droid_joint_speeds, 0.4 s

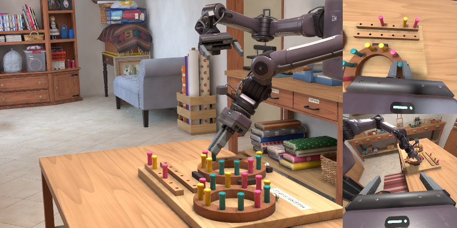R joints 79 54 -67 95 -63 50 -129, 460 -78 1148, -20 89 -40, 98 19 -5, 110. L joints 85 68 -102 107 -46 -34 -49, 551 334 920, 61 14 -78, 23 -97 1, 14. Torso joints 736. Camera 732 1787 1303, -4 -98 -19, -100 5 -3

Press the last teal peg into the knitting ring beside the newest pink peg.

[0.00, 0.01, 0.00, 0.00, 0.00, 0.00, 0.00, 0.00, 0.00, 0.00, 0.00, 0.00, 0.00, 0.00, 0.00, 0.74, 0.001]
